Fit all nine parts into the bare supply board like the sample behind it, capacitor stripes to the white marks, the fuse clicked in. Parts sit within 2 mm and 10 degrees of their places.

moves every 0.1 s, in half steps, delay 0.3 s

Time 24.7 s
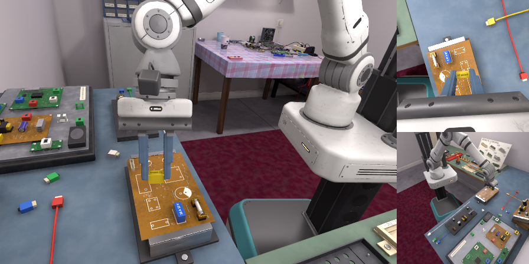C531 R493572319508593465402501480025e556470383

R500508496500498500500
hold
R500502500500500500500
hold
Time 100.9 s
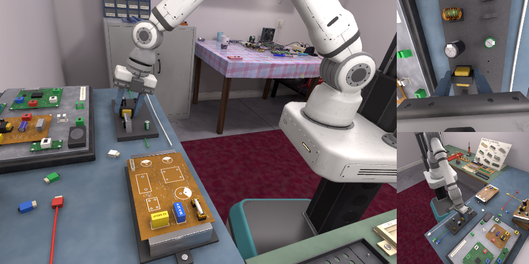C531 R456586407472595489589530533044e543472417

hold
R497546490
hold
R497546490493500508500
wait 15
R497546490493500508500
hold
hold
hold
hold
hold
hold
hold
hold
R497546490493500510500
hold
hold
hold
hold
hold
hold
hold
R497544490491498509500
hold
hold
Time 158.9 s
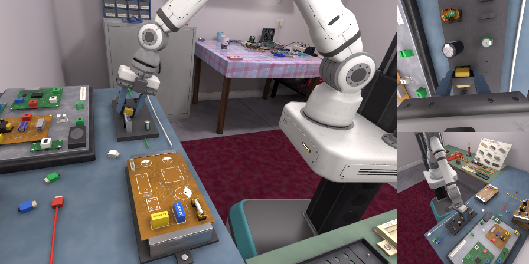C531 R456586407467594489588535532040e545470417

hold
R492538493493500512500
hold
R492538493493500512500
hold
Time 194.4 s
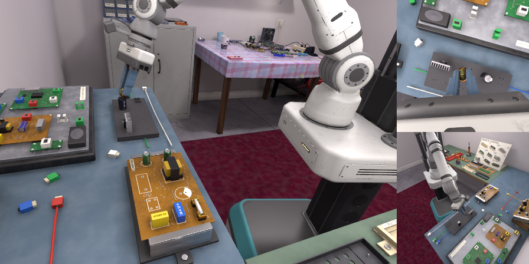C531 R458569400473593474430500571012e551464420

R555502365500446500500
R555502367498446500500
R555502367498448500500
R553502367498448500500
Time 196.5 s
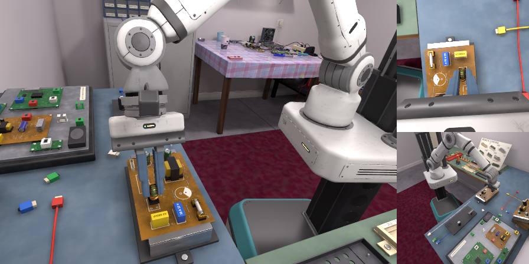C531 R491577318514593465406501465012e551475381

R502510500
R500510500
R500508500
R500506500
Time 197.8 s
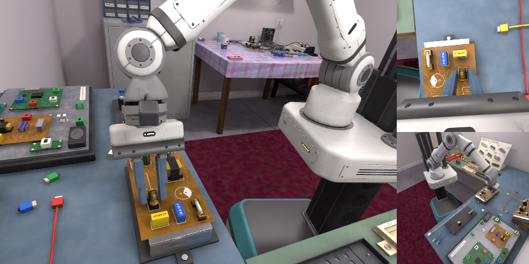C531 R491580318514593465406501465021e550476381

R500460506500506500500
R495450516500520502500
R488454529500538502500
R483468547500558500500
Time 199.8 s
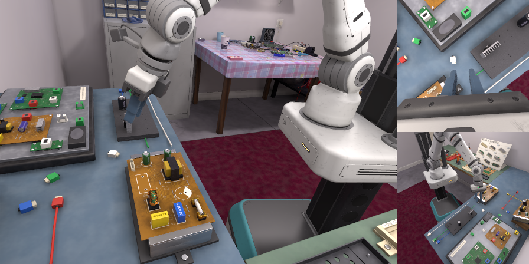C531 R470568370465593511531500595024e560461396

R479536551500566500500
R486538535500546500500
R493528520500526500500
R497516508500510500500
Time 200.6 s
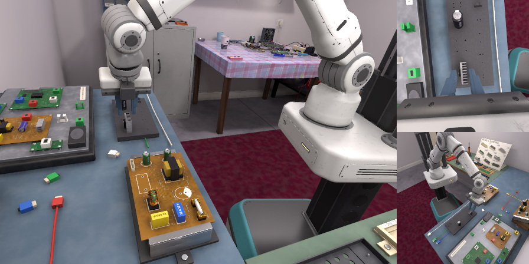C531 R462576390488593534594499535024e544474396

R502506502
R502510502
R502516502
R502520500
R502518500
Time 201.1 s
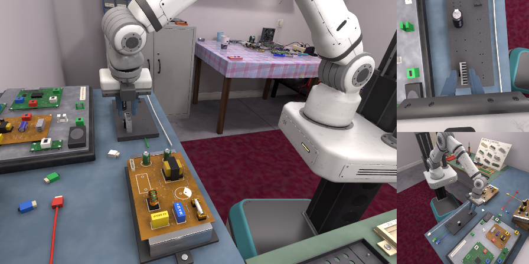C531 R462577390488593534594499535024e544474396

R502512500
R500508500500500502476
hold
R500502500500500500500
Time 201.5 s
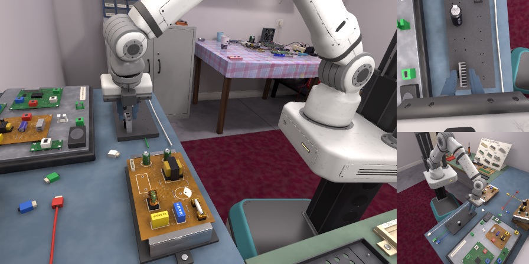C531 R462580390488593534594499535024e543476396

hold
hold
R502502500
hold
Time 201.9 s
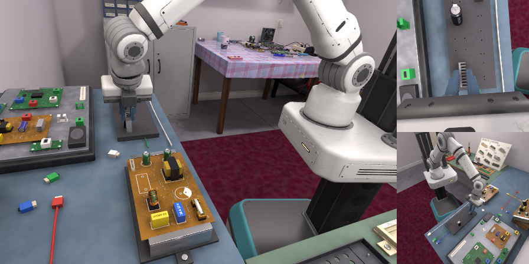C531 R462581390487593534594500535013e543476396

R500496500
R500488498
R502468496500496500500
R505448492500488500500
R507436482500472500500
R512438471500454500500
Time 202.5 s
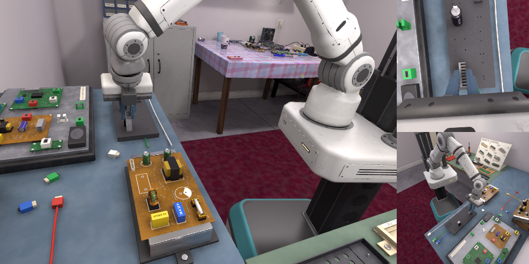C531 R462579390487593534594500535013e544475396

R517454455500434500500
R522474445500418500500
R522492439502408500500
R522500439502406500500
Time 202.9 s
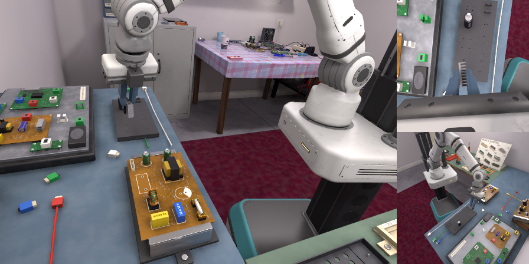C531 R464566385479593529582500558013e551468397

R524502437500406498500
R524502437500406498500
R522502441500408500500
R522502443500410500500
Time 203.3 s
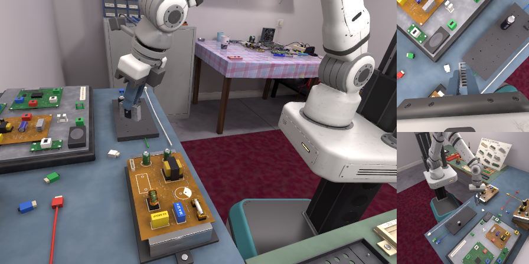C531 R469564372465593511528499596013e561460397

R520500443500412500500
R520502443500412500500
R522504441500410500500
R524502439500406500500
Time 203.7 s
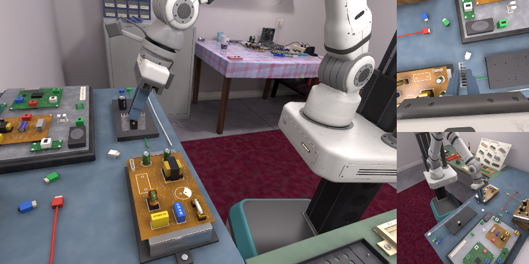C531 R473564360466593487463500593013e564458399

R522502437500404500500
R522504437500404498500
R522510439498406498500
R522520443498410500500
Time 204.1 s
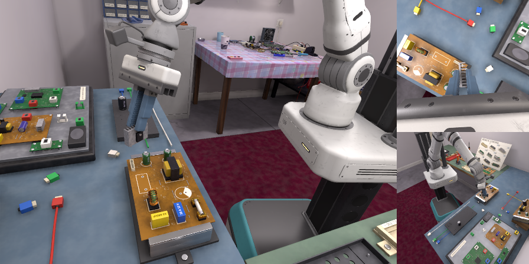C531 R478563347481593469414500551013e562459398

R519530451498424500500
R514538463500444500500
R509532479500466502500
R505520490500482502500
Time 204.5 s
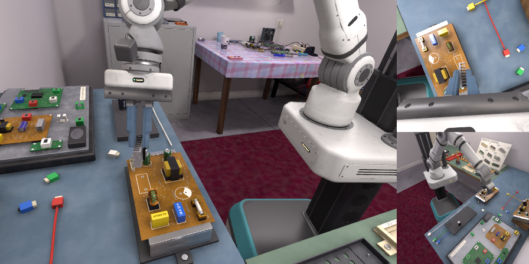C531 R482566335505593463401501487013e554467393

R502510496
hold
hold
hold
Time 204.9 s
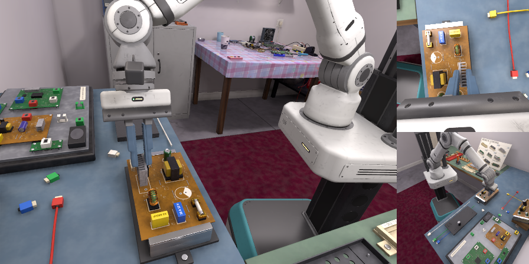C531 R484572330513593465406500465013e550473388

R500502502
R500506502
R502510500
R502512500
R500510500
R500510500
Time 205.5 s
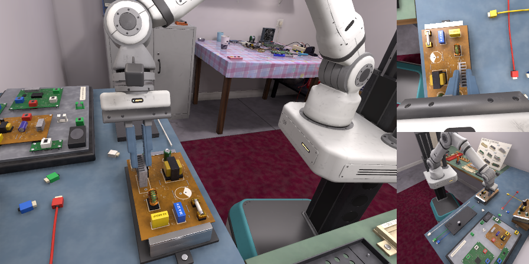C531 R484572331513593465406500465013e549473388

R500510500
R502510500
R500508500
R500506500
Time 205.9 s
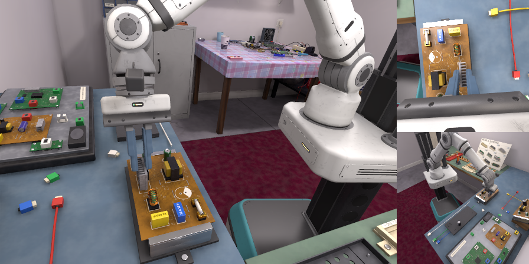C531 R484574330513593465406500465013e549474387

hold
hold
R500504500500500500510
R500504500500500500509
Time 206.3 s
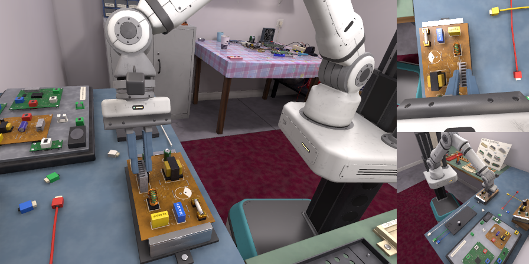C531 R484575330513593465406500465013e548474387

hold
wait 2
R500496500
R500488502
R497476508
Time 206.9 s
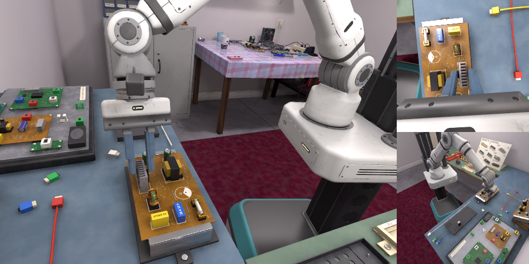C531 R484575330513593465406500465022e548474387

R495470518500504500503
R485476543500510500500
R473486572500516500508
R459496604500524500500
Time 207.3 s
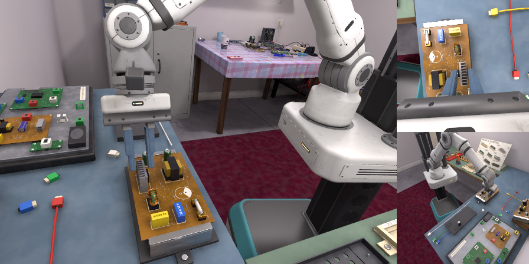C531 R484573331513593465406500465022e549473388

R452500625500528500506
R449502637500530500500
R447504639500530500500
R447502639500532500500
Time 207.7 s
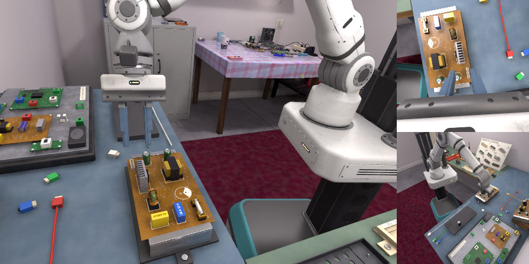C531 R478569345509593464403500476030e549470396

R447502639500532500500
R447502639502532500500
R447506637502530500500
R449514631500530500500
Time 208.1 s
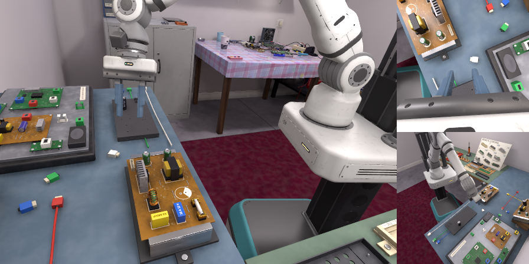C531 R466569378500593462400500502036e546469413

R454522621500528500500
R464530596500522500500
R474532566502516500500
R486526535
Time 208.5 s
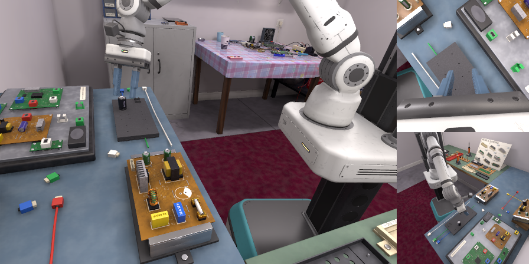C531 R456570403493593463402501521036e543472423

R495514514
R500506504
R500502502500502500500
R500502500
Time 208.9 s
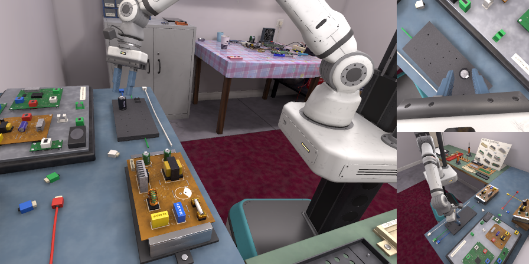C531 R450575418489593464406501533036e538477430

hold
hold
R500504498
R500508498
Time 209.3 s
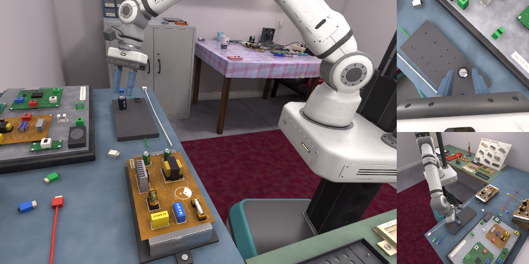C531 R450576419488593465406501534036e538477430

R498516498
R498524498
R498526498
R500526500
R500518500
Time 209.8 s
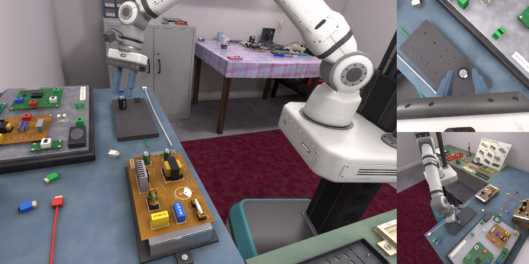C531 R450577419488593465406501534036e538478430

R500510500500500500464
hold
hold
hold
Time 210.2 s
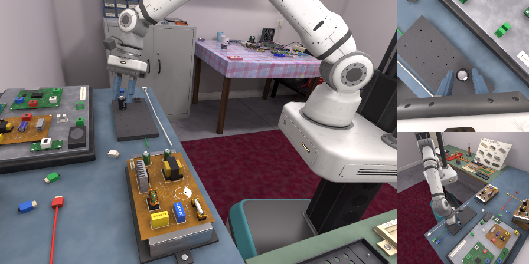C531 R450582418488593465406501534036e536480430

hold
hold
hold
R502496500
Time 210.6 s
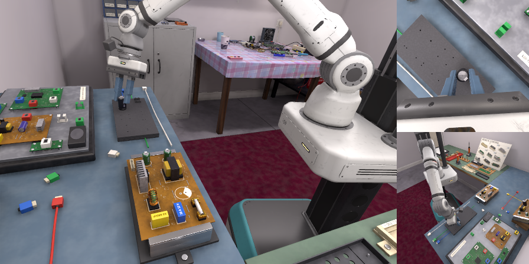C531 R450582418488593465406501534023e536480430

R502486500
R504466496500504500500
R509446485500508500500
R523434461502518500500
R536434436502530500500
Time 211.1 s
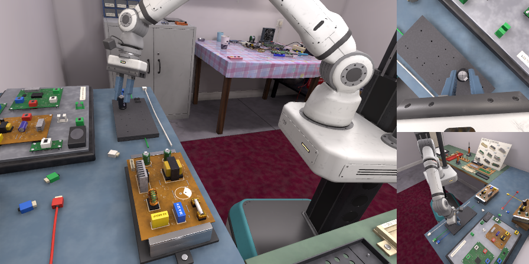C531 R450580418488593465406501534023e537478430

R552450409500542500500
R563470392500550500500
R570490384500556500500
R570498382498558500500
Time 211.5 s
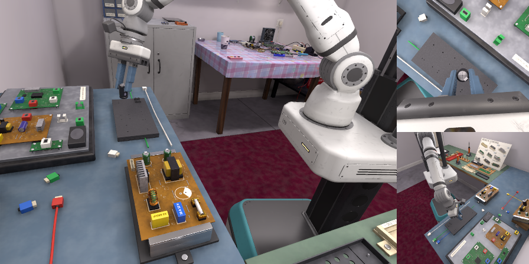C531 R454568411484593467411500546023e545469425

R565502386498556500500
R561502392498552500500
R559502398498550500500
R558500402498548500500
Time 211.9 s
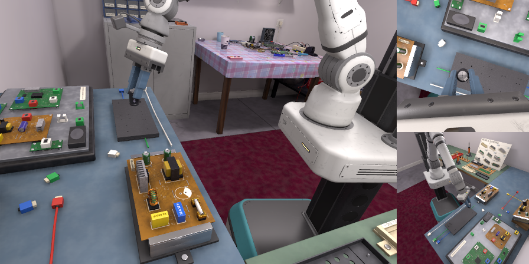C531 R468564387472593477436500577023e560457413

R556500401500550500500
R559502400500552498500
R559502396498552500500
R563504392498554500500
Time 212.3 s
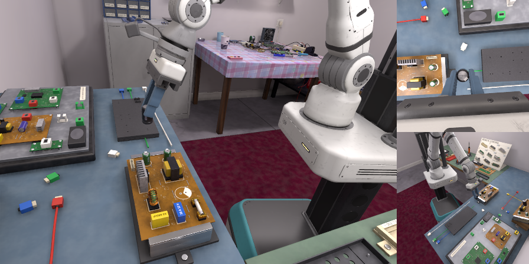C531 R481564365465593488467500594023e570454402

R563508392498554500500
R556518405498548500500
R543530427498538500500
R527540456500524500500
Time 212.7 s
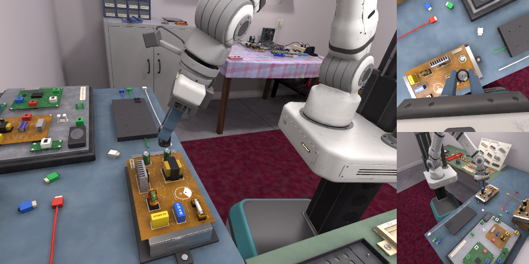C531 R495564340464593504509500600023e575456385

R514542477500512498500
R505530492
R500516498
R500508500
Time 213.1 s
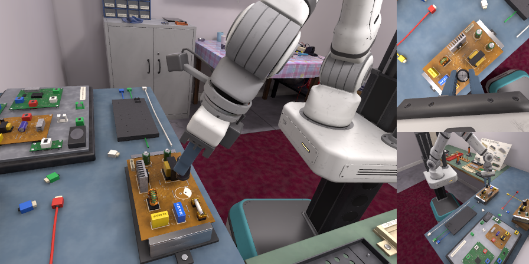C531 R503569327465593512531499595023e574461376

hold
hold
hold
R500504502500502502500
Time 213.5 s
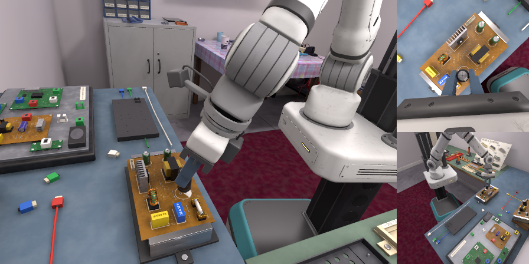C531 R504573326466593512533499594023e573463374

R500508504
R502512502
R500512502
R500510500
R500510500
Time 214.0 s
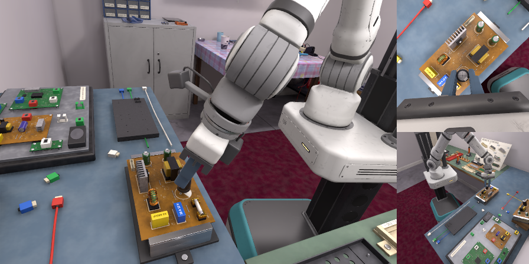C531 R504574327465593513534500594023e573463374

R500510500
R500508500
R500506500
hold
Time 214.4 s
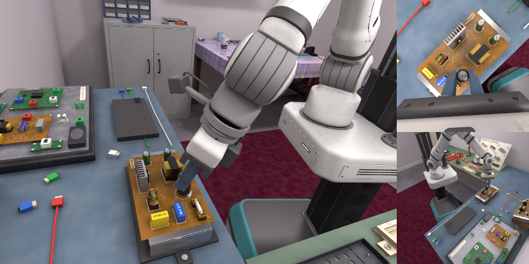C531 R504576327465593513534500594023e572464373

hold
R500506500500502500510
hold
hold
hold
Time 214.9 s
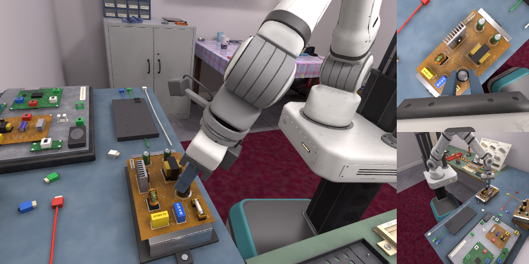C531 R503577327465593513534500594023e572464373

R500498500
R500492500
R500480500
R502462500
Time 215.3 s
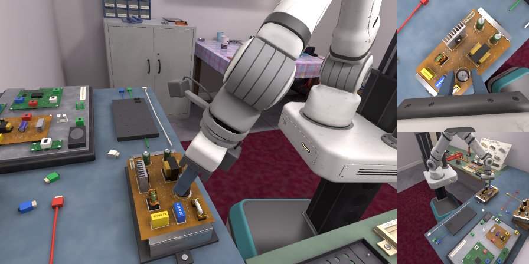C531 R503577327465593513535500594033e572464373

R502446502500500500527
R504432502
R504426504
R508426507
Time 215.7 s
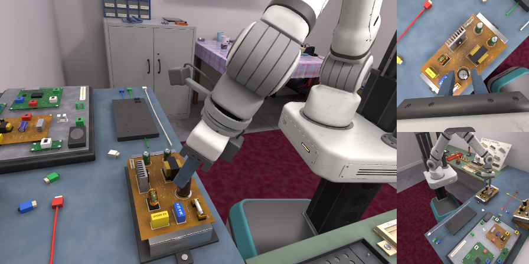C531 R504571327465593513535500594033e573462374

R507436508
R509450509
R508466507
R506480504
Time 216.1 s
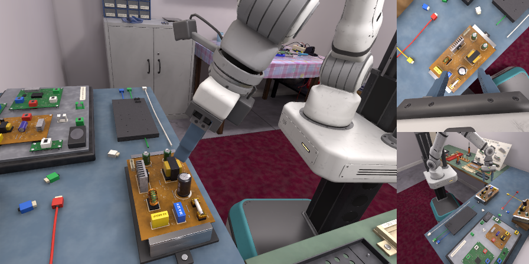C531 R505555328465593513534500594060e579457380

R504490504
R502498502
hold
hold
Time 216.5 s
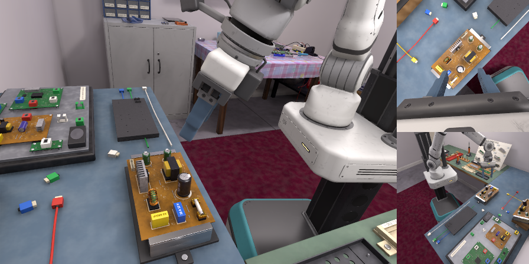C531 R506548329465593513535500594060e582454384

hold
hold
hold
hold
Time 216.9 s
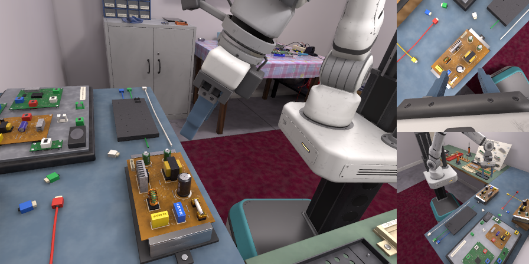C531 R506548329465593513535500594060e582454384

hold
hold
hold
hold
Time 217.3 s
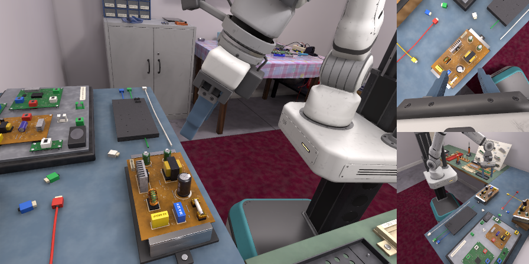C531 R506548329465593513535500594060e582454384

done
